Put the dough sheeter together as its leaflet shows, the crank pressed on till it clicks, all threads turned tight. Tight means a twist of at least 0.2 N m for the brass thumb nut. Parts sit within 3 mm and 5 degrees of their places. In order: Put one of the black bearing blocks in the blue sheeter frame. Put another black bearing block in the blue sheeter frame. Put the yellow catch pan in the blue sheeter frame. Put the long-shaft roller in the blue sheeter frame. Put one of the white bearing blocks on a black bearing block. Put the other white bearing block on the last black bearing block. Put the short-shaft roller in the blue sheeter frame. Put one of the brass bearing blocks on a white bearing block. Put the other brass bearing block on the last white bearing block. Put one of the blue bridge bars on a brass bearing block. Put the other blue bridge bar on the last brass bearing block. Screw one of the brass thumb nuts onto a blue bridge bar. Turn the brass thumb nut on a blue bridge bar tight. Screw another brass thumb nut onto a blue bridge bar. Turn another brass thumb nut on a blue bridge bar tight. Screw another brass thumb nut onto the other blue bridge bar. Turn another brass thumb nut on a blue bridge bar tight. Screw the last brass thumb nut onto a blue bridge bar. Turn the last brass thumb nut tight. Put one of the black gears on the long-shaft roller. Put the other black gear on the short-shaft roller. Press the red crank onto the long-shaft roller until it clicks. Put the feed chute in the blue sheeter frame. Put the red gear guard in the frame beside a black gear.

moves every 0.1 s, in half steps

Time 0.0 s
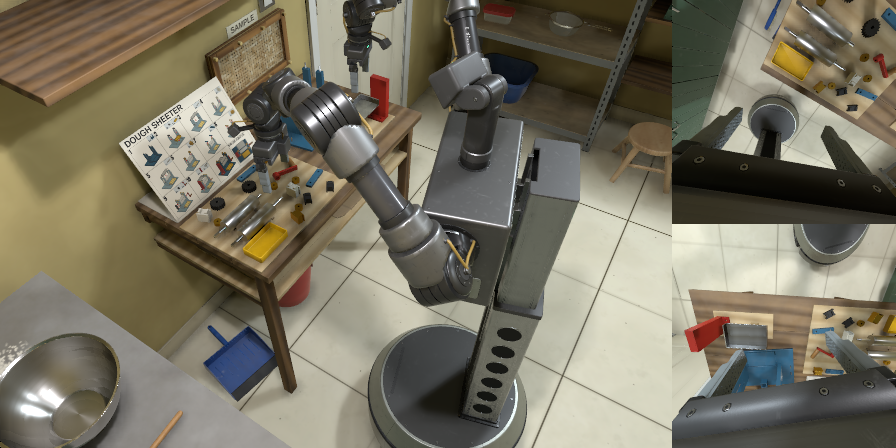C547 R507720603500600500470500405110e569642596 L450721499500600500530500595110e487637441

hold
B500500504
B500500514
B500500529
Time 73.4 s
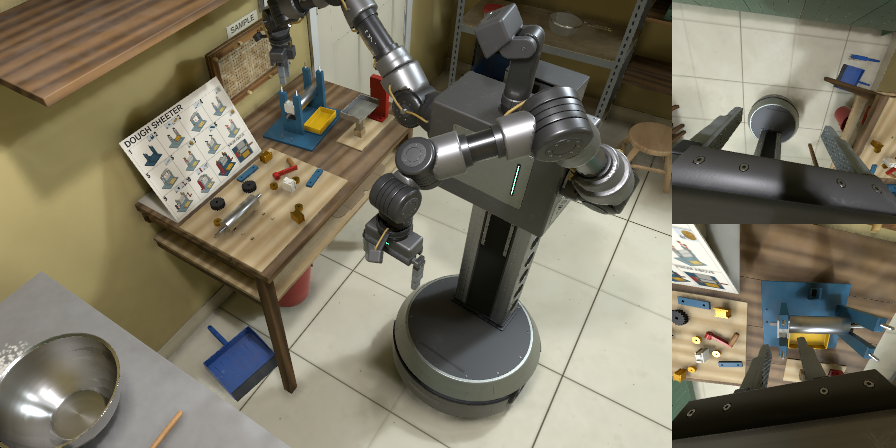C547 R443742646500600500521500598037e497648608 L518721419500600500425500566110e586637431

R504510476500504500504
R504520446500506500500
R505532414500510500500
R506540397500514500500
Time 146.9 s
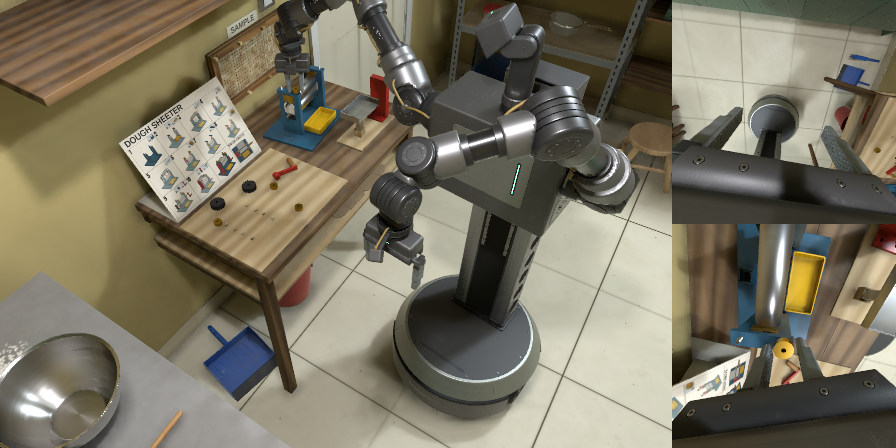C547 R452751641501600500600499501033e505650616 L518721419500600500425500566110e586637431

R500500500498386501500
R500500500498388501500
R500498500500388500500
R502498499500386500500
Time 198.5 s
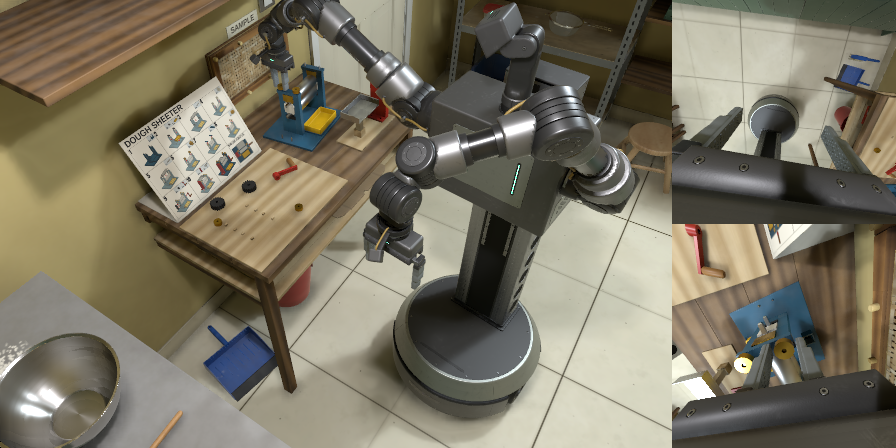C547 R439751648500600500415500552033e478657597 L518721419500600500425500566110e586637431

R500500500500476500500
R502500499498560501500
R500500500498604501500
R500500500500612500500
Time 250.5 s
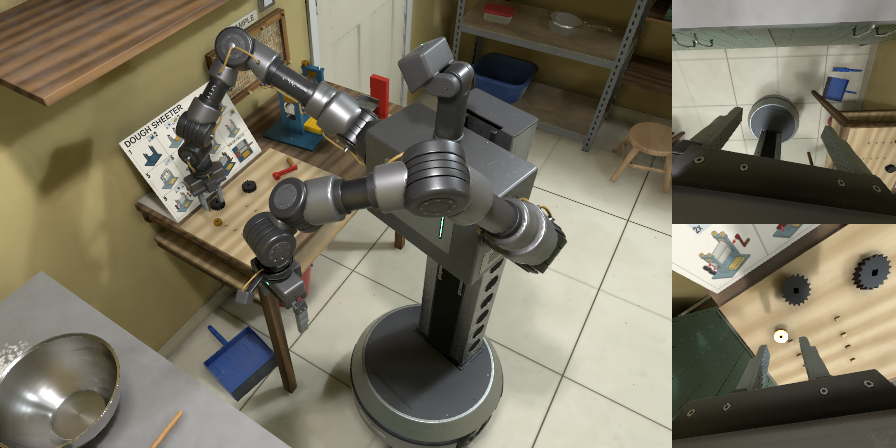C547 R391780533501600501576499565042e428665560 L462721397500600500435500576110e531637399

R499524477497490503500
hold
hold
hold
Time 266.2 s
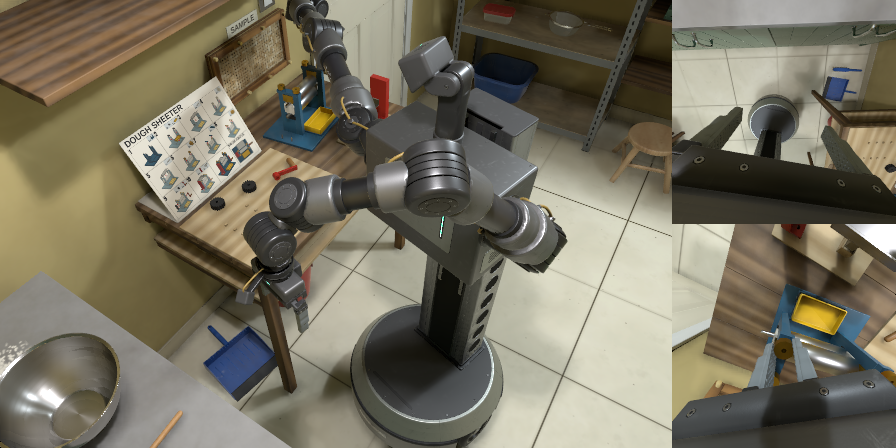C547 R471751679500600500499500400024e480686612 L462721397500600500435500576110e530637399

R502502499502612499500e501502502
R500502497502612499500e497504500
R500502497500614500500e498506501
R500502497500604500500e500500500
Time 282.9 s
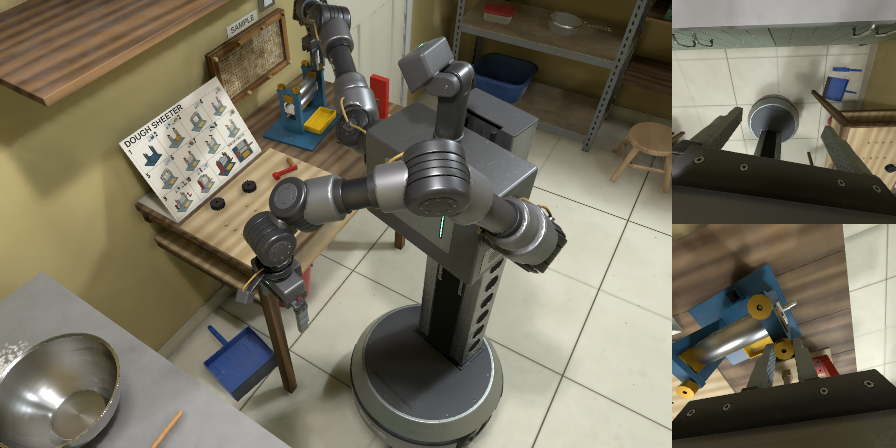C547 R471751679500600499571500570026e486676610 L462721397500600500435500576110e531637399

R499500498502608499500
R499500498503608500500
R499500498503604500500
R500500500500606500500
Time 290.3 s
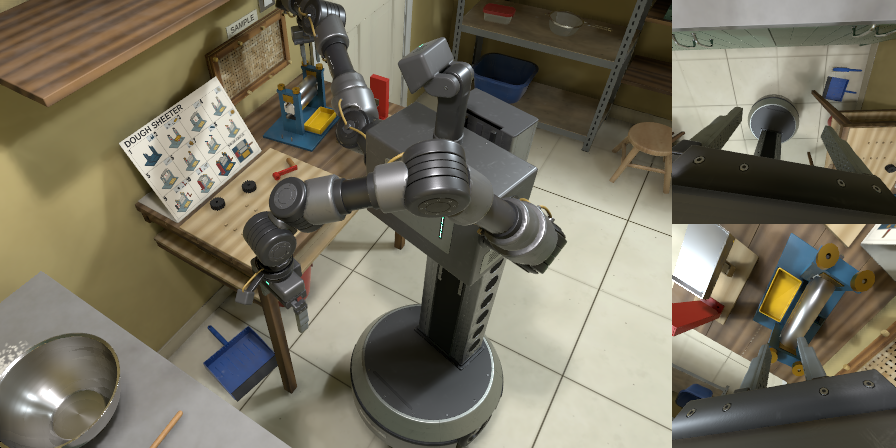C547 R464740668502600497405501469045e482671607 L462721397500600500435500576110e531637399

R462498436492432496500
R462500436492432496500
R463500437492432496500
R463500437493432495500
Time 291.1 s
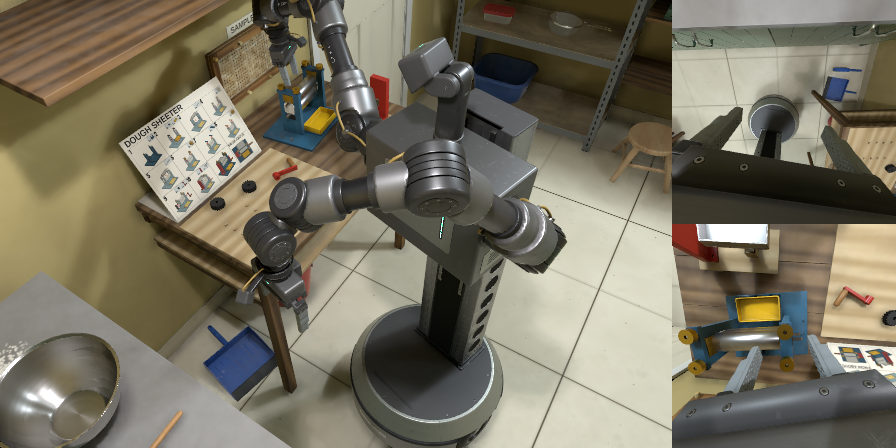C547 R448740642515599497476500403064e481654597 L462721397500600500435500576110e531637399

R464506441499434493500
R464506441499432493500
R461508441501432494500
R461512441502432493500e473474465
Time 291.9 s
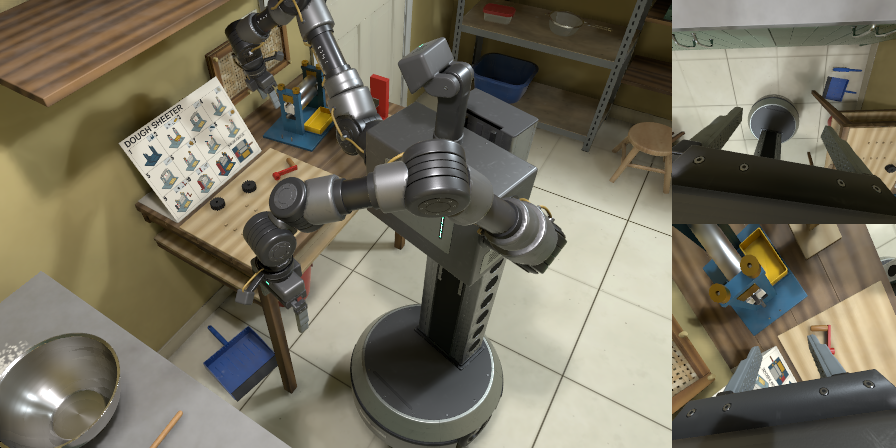C547 R432746617518597518568501427064e470643584 L462721397500600500435500576110e531637399

R457522442506432495500
R457524442505432496500
R457526442505432496500
R456526441506432498500
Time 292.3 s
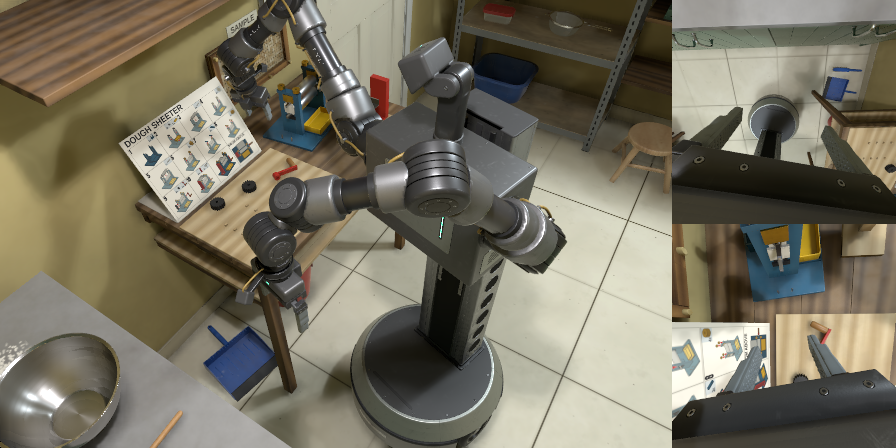C547 R423751605509595530595501469064e464642578 L462721397500600500435500576110e531637399

R454530439507432499500
R454532439507432499500
R454532439507432499500
R454534439507432499500
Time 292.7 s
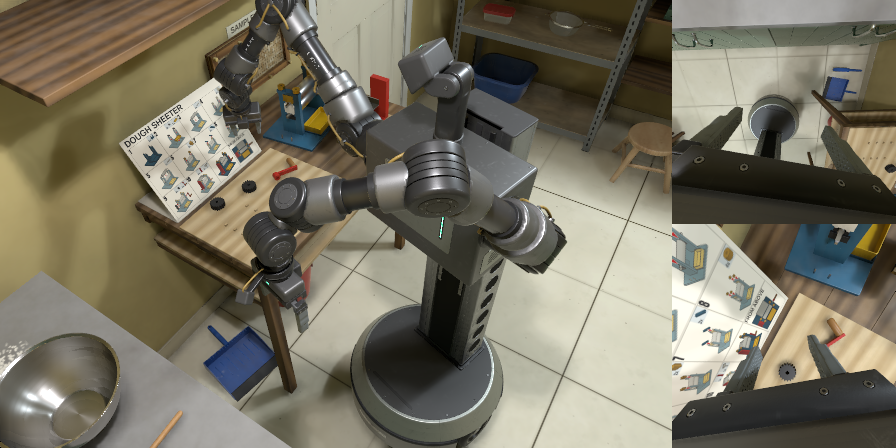C547 R413758592493593536598500518064e457644574 L462721397500600500435500576110e531637399

R455536436507432502500
R455538436505432503500
R455538436507432505500e469526497
R453540435507432505500e469530503
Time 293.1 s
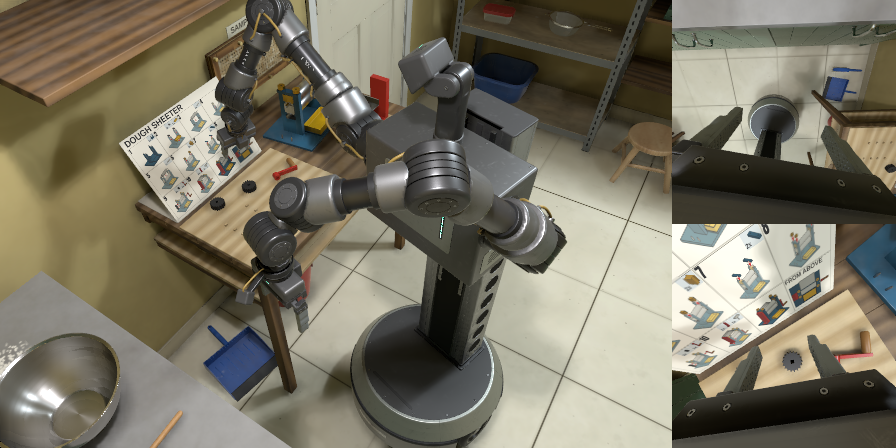C547 R403766578474591532577499563064e450649573 L462721397500600500435500576110e531637399

R455540434505432506500e473536512
R454540432502432506500
R455540434502432506500
R456538432504432507500
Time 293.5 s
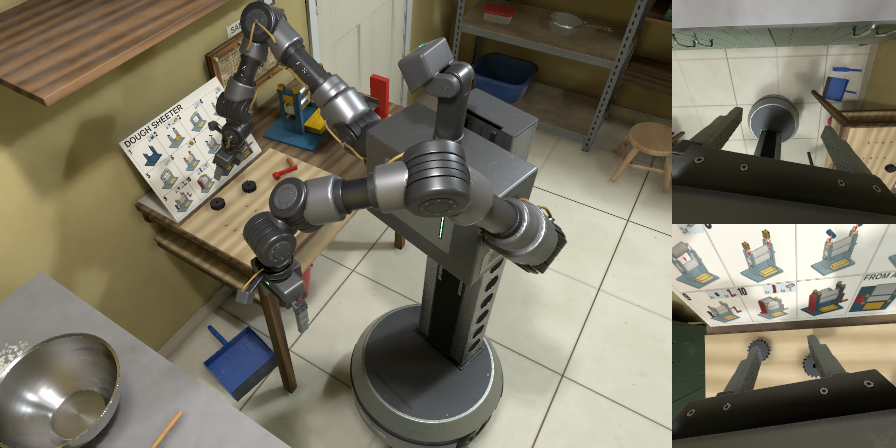C547 R394774564458589518538499593064e445657577 L462721397500600500435500576110e531637399

R458538431502432509500
R463534440501442507500
R473526455499456506500
R484516472498472504500
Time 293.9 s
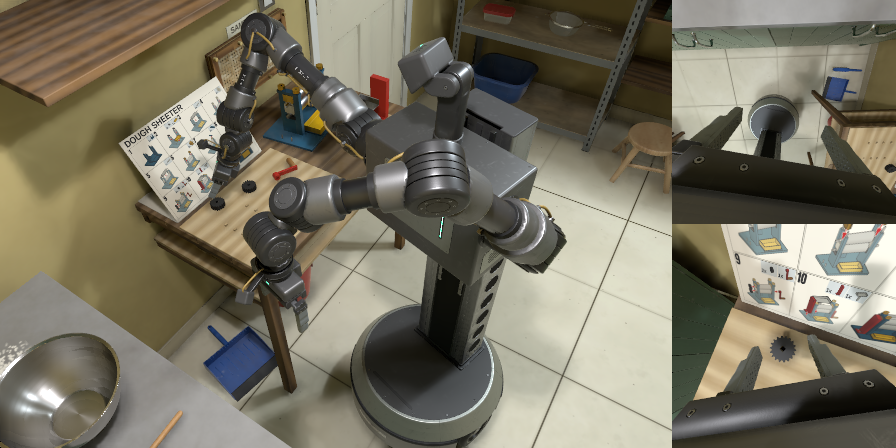C547 R387781553450587501500499600064e442668583 L462721397500600500435500576110e531637399

R493506488498488501500
R499500496
hold
hold
R502518499
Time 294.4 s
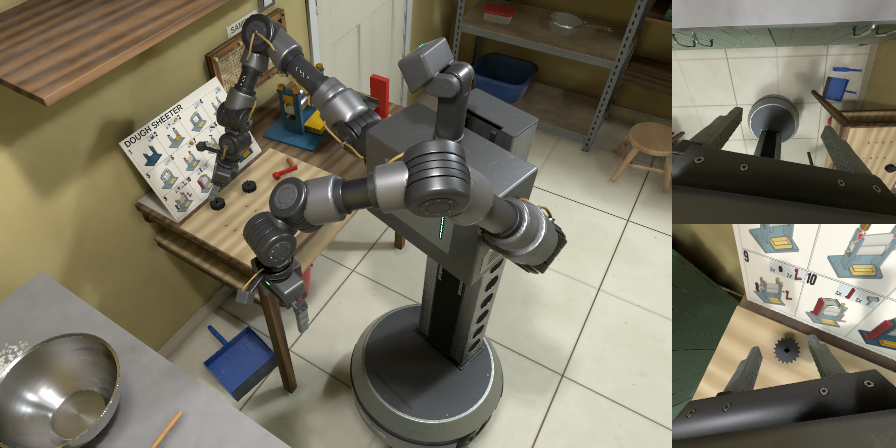C547 R386781552450587499498500600064e442669583 L462721397500600500435500576110e531637399

R502538499
R503550500
R503552500
R503548497
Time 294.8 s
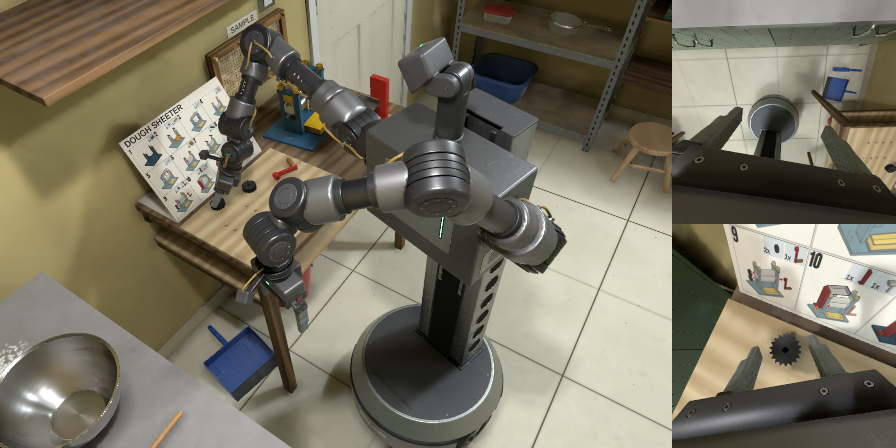C547 R387791552450587499498500600064e440678586 L462721397500600500435500576110e531637399

R503540497
R503524497
R502508499500498500500
hold
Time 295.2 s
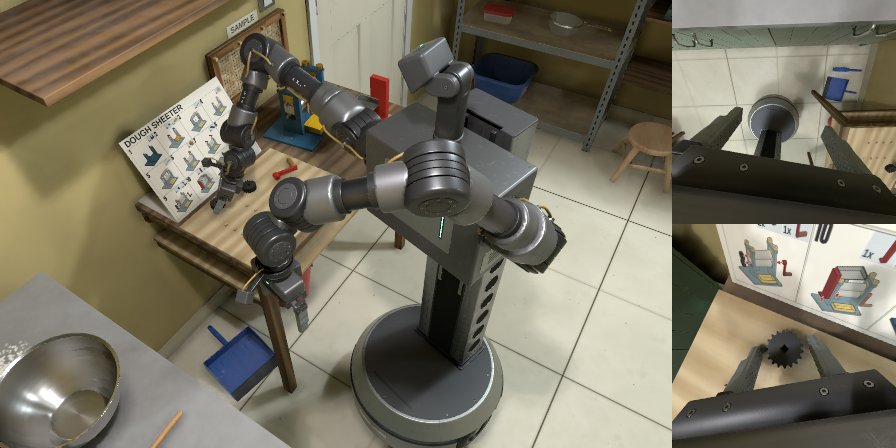C547 R387796551450587499497500600064e439684587 L462721397500600500435500576110e531637399

R500498500500500500460
R502498499500500500460
R500500500500500500460
R500500500500500500460
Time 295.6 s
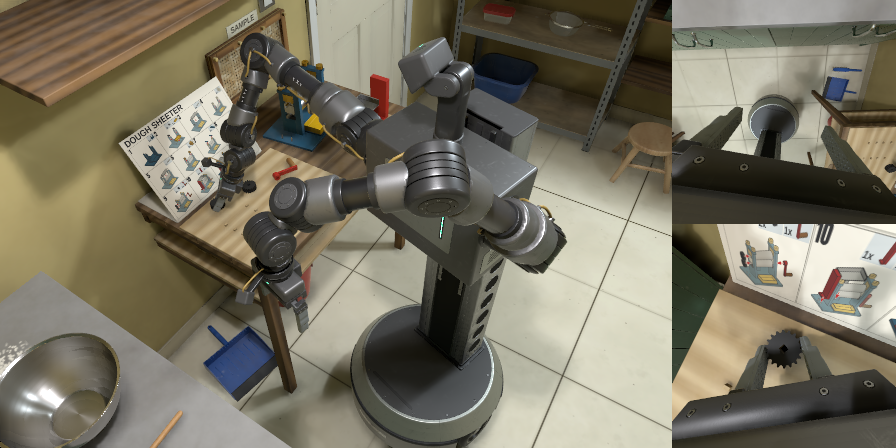C547 R387796551450587499497500600043e439684587 L462721397500600500435500576110e531637399

R501500502500500500490
R501500502500500500490
R500500500500500500490
hold
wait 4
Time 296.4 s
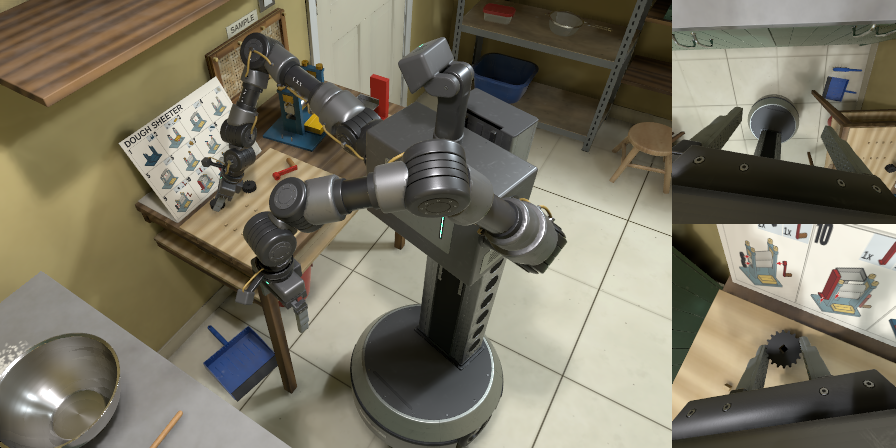C547 R387796551450587499497500600043e439684587 L462721397500600500435500576110e531637399

R500474500
R503448503502500499500e507442484
R516430516506496492500e515412474
R531430534511492483500
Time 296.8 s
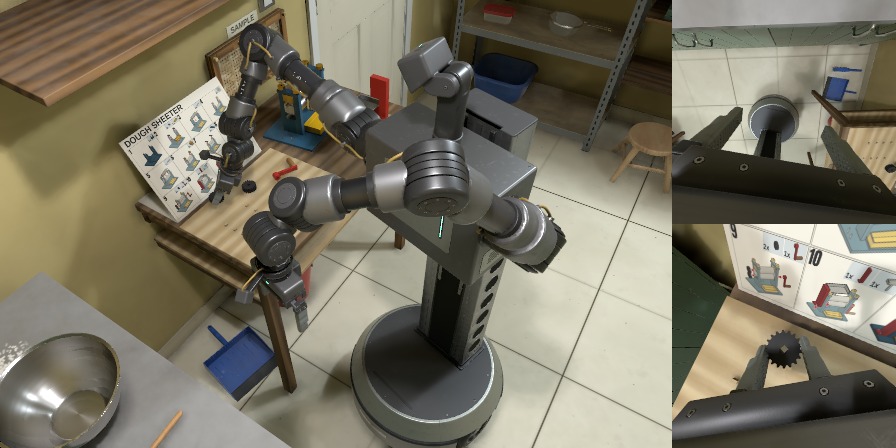C547 R388787553452588500496498600043e440674584 L462721397500600500435500576110e531637399

R551446564521488466500
R570468590532482455500
R579482604539480449500
R580486608541478450500
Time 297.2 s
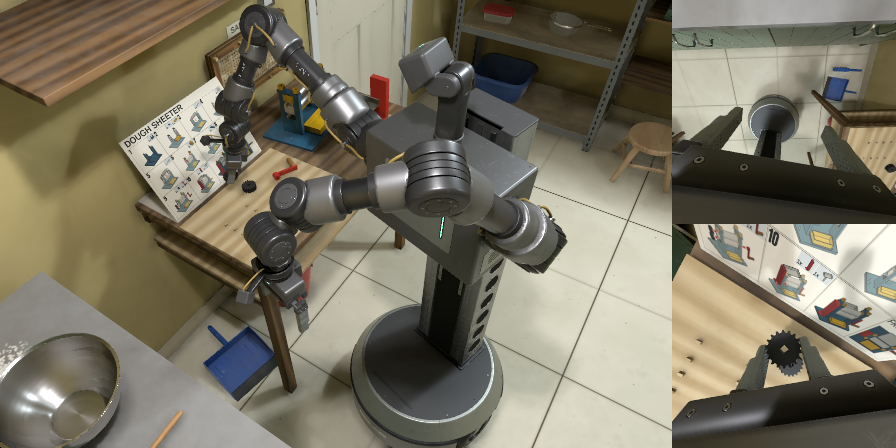C547 R401779569477596514481481596043e444658576 L462721397500600500435500576110e531637399

R581484609544478450500e474474441
R580480608545480452500e463488437
R580478608548480455500e457504439
R578478609549478456500e452520446
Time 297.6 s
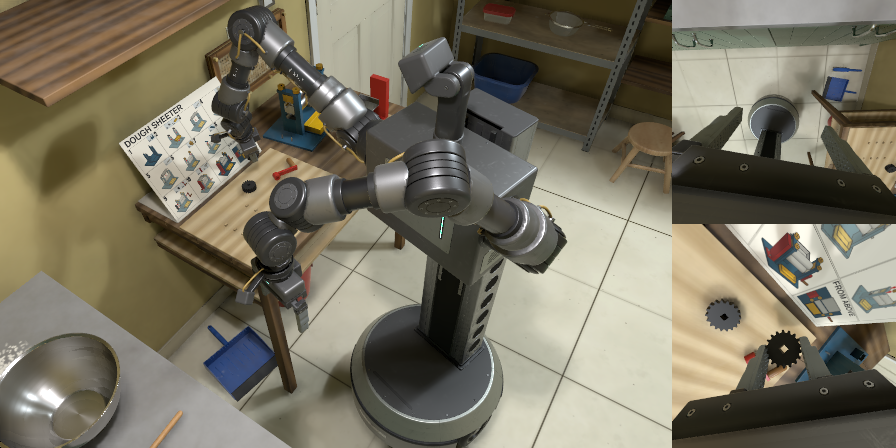C547 R418775592505590543458462583043e437655565 L462721397500600500435500576110e531637399

R577478610551478458500e447538453
R575474612553478461500e444552458
R573474609553478464500e443568467
R565474599551480468500
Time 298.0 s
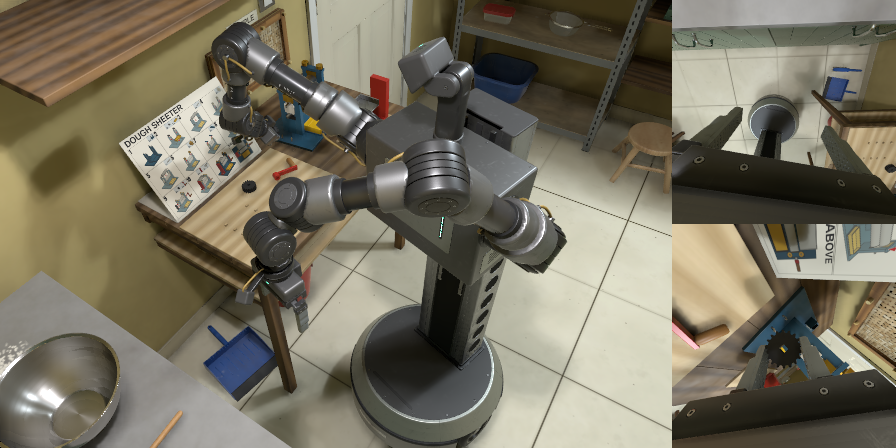C547 R433771615517565574434451558043e427664556 L462721397500600500435500576110e531637399

R554478580543484474500
R539484556530488483500
R522492529515492490500
R508496509
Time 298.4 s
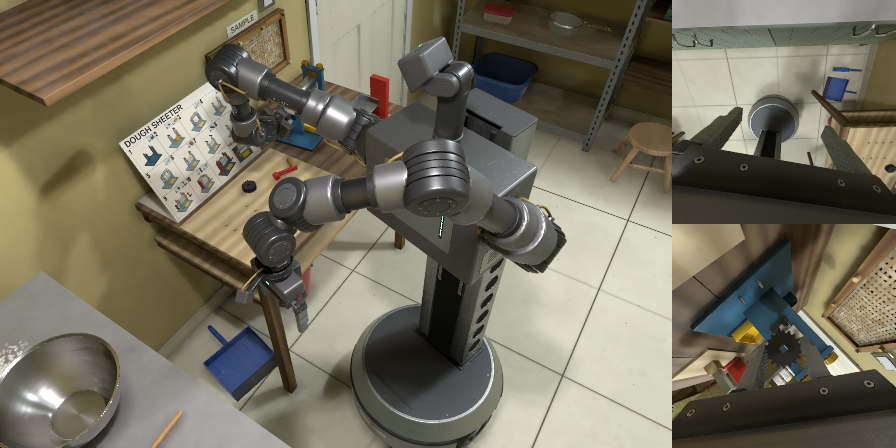C547 R441767627517544588423450540043e421677555 L462721397500600500435500576110e531637399

hold
hold
hold
hold
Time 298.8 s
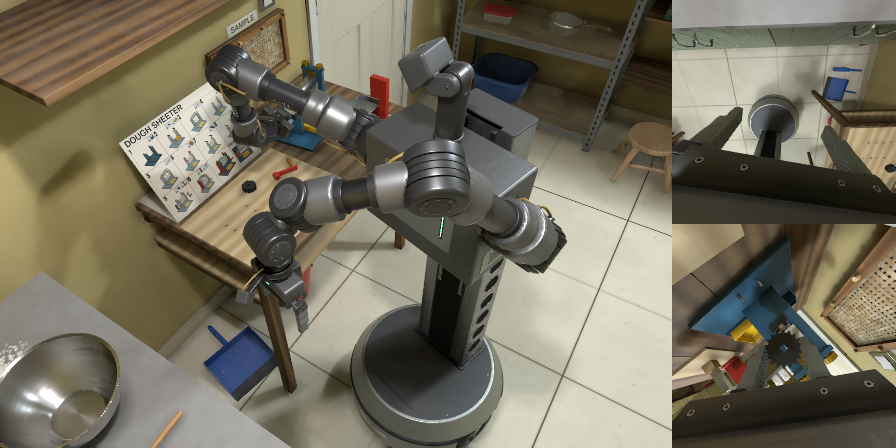C547 R441767627517544588423450540043e421677555 L462721397500600500435500576110e531637399

hold
R503502500
hold
hold
hold
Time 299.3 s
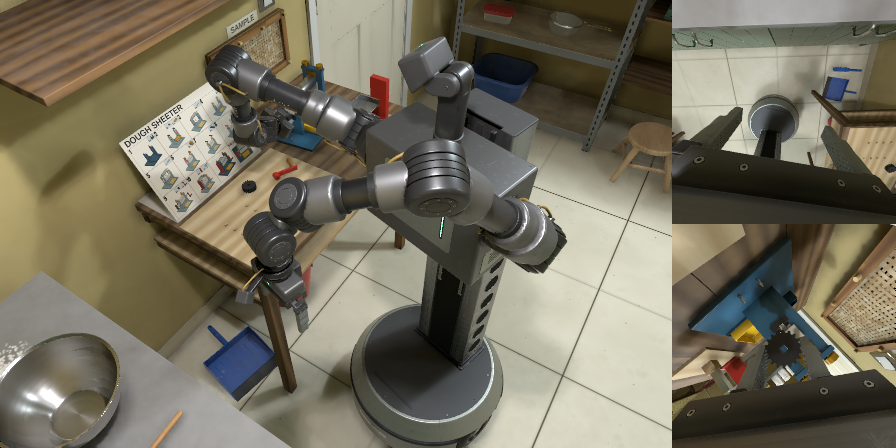C547 R442768627517544588423450540043e421677555 L462721397500600500435500576110e531637399

R496514511501500502500e504516520
R494530524503500503500e510530546
R492538530503500503500e511538551
R493536532503500503500e512534545
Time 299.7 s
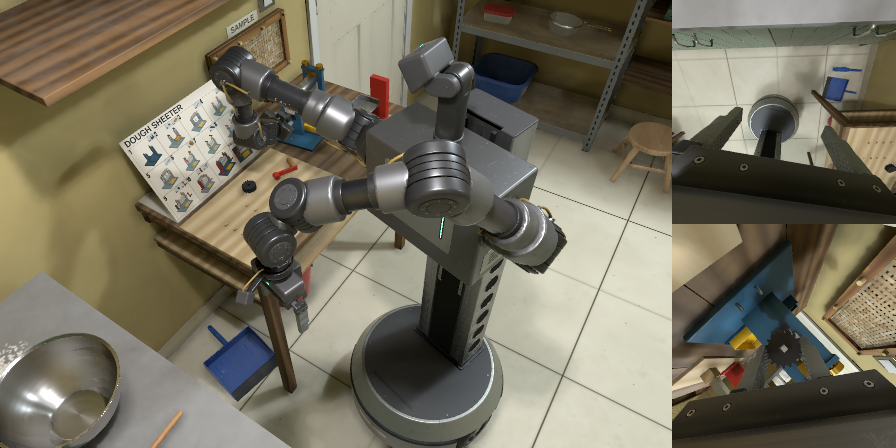C547 R440773631517543589424449540043e422682563 L462721397500600500435500576110e531637399

R500524528e512522537
R507510520e514510532
R506502510e508502516
hold
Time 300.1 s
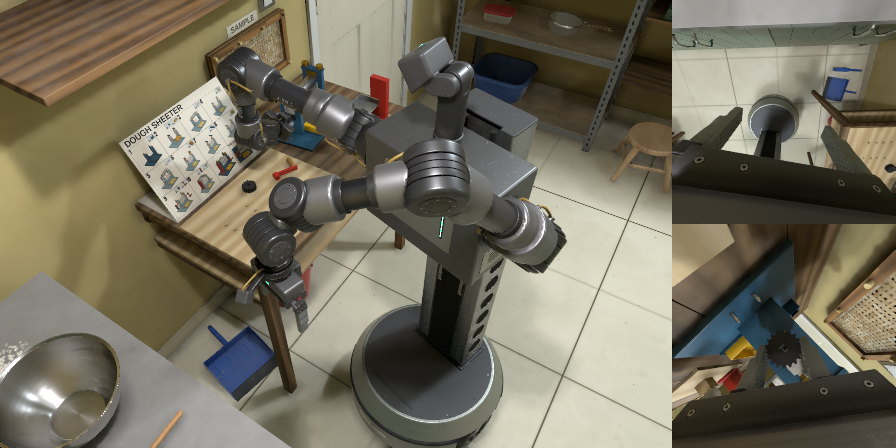C547 R441776636517543589424448539043e425686569 L462721397500600500435500576110e531637399

hold
hold
hold
hold
hold
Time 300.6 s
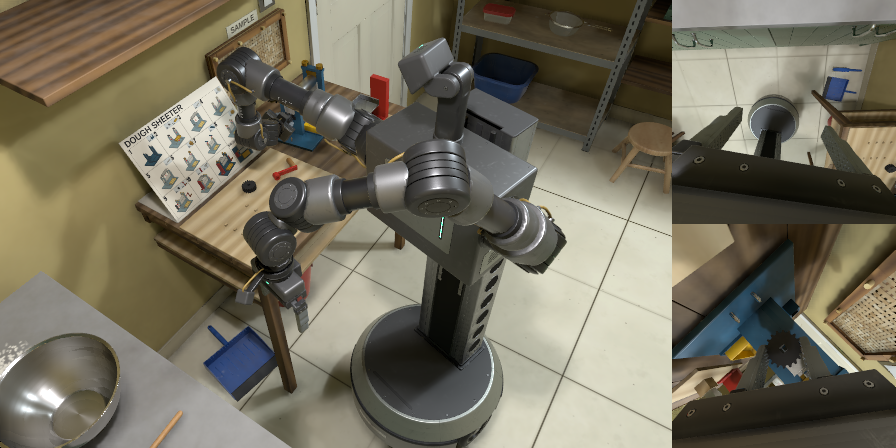C547 R441776636517543589424448539043e425686569 L462721397500600500435500576110e531637399

R500498500
hold
hold
R502498499
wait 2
R501500502
R504500507
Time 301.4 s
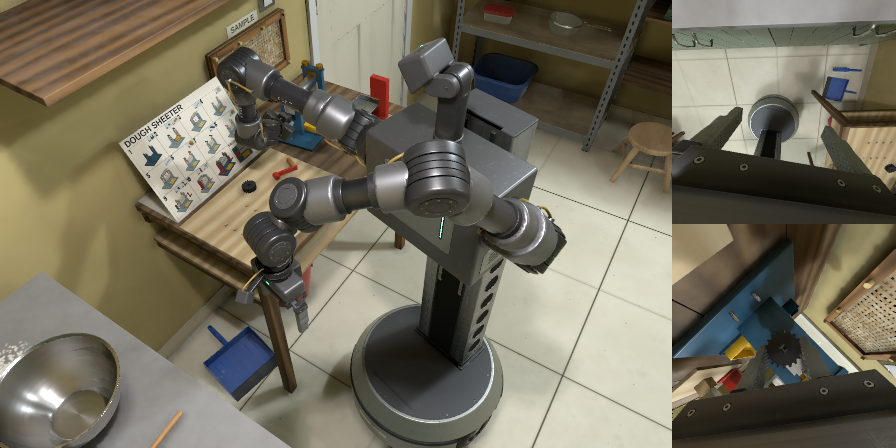C547 R441776636517542589424448539043e425686569 L462721397500600500435500576110e531637399

R506500510498500501500
R506498510
R506498508
R506498508
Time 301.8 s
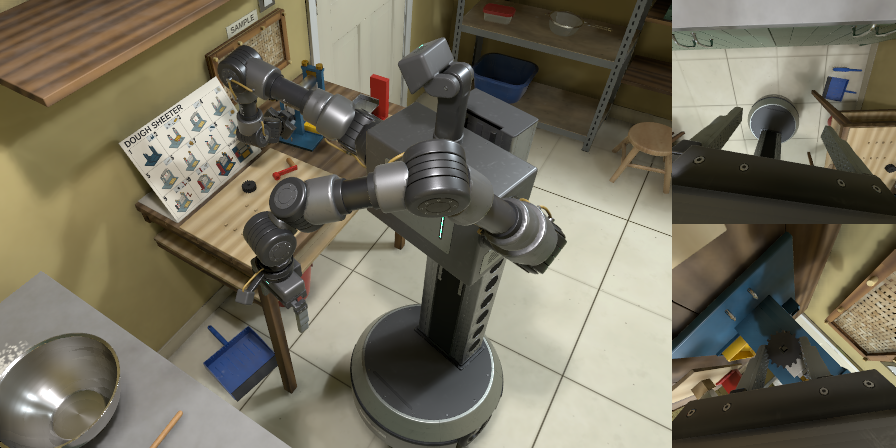C547 R442776638516543589425448539043e425685569 L462721397500600500435500576110e531637399

R506498510
R506498510
R506498510
R506498510
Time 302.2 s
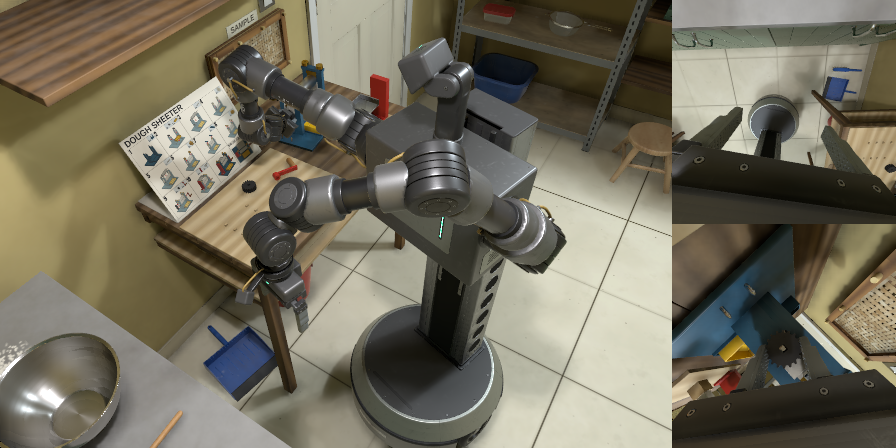C547 R443776641516543589424448539043e426685570 L462721397500600500435500576110e531637399

hold
R503498503
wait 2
R500500500
hold
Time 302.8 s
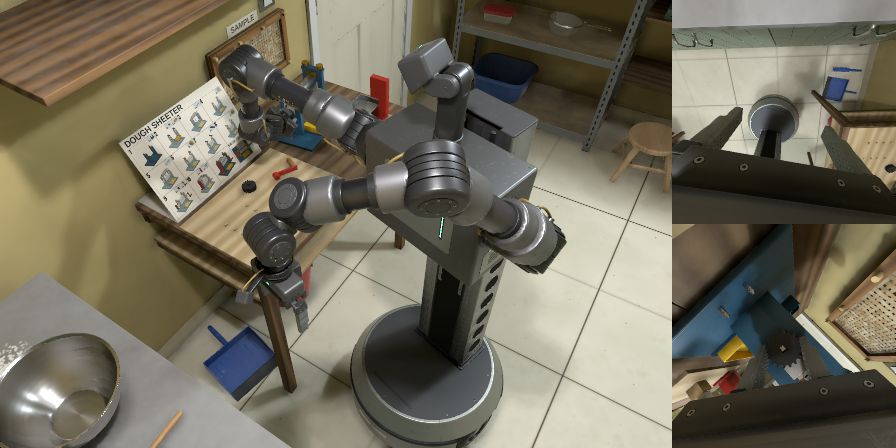C547 R443776641516543589424448539043e426685570 L462721397500600500435500576110e531637399

hold
hold
R503500500500500500513
hold
hold
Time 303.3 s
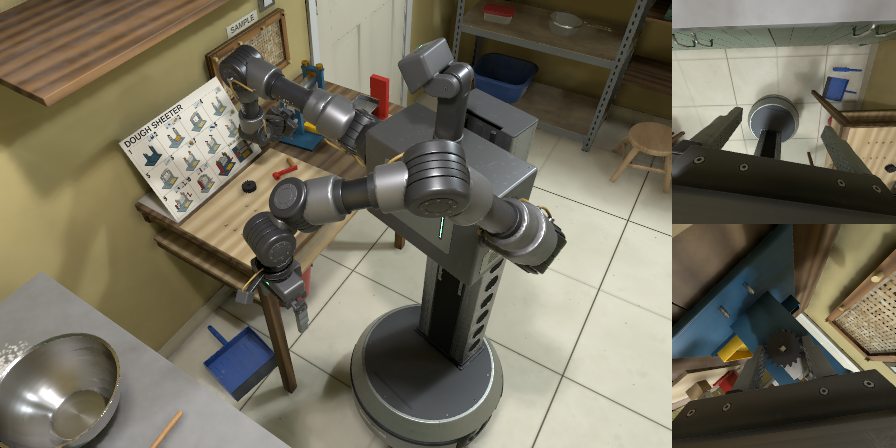C547 R443776641516543589424448539056e426685571 L462721397500600500435500576110e531637399

hold
R498494491
R493486470
R475480448494494502500
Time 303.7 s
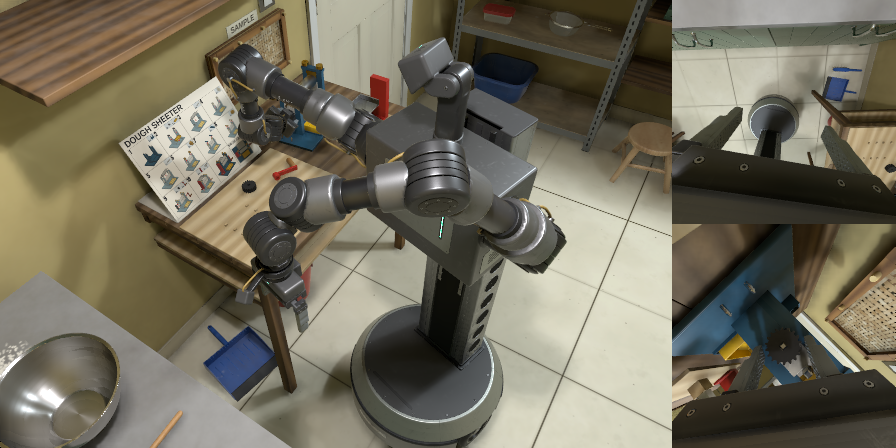C547 R443775639516543589424448539056e425684569 L462721397500600500435500576110e531637399

R446482436482480507500
R425488438471466512508
R415500451461458512500
R417506463456454510500
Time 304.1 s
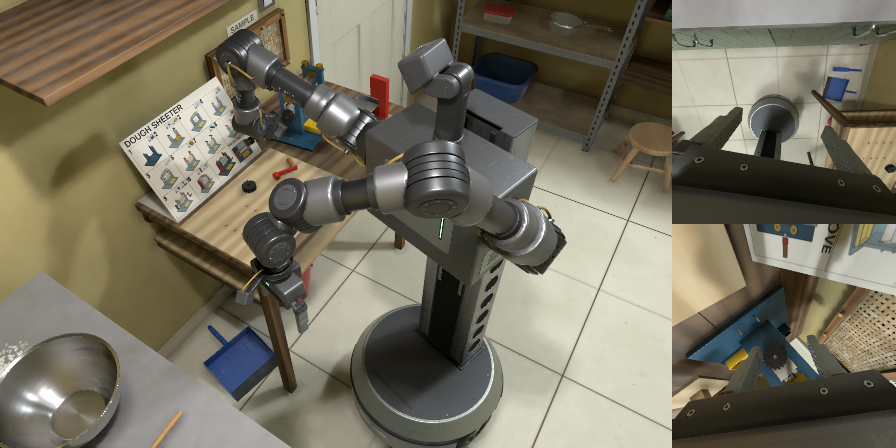C547 R429773626495560580420449533064e429669566 L462721397500600500435500576110e531637399

R425510461453452506500
R439512452452450501500
R453512440451450497500
R462510433451450494500
